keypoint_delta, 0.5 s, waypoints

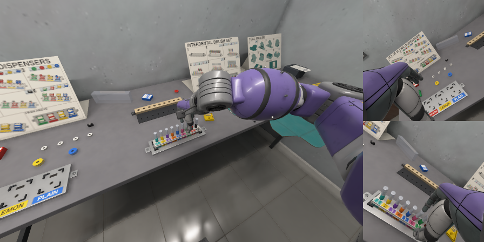R 14 333 318, 0 100 1, -42 -1 91, 25, tips 15 19 124, 15 74 125, 6 43 74, -10 40 66. L -439 117 6, 0 100 0, 43 0 -90, 96, tips 15 12 123, 21 -106 124, 4 -106 125, -13 -107 122. Base. Head -25 45. Camera 440, 0 70 71, 100 0 0

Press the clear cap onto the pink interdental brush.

R503519500502500493497501501t500500500i500500500m500500500r500500499 L500500500 B500500500 E500500
